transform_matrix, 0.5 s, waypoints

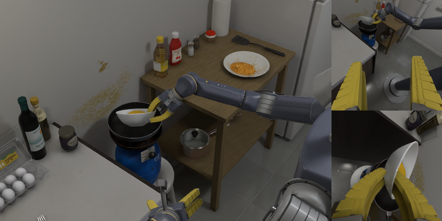R 801 -233 49, 53 50 -68, 83 -17 53, 2. L 380 248 286, 32 -78 -54, -79 -54 30, 110. Camera -25 911 1298, 41 -64 -65, -85 -53 -1
right matrix: -0.154 0.833 0.531 0.801 0.847 -0.165 0.505 -0.233 0.508 0.528 -0.681 0.049; gripper: 0.002
left matrix: 0.526 -0.787 0.322 0.380 -0.326 -0.537 -0.778 0.248 0.786 0.304 -0.539 0.286; gripper: 0.110

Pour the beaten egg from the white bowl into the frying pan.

right matrix: -0.037 0.868 0.496 0.809 0.768 -0.293 0.570 -0.232 0.640 0.402 -0.655 0.045; gripper: 0.000
left matrix: 0.526 -0.787 0.322 0.380 -0.326 -0.536 -0.779 0.248 0.786 0.304 -0.538 0.286
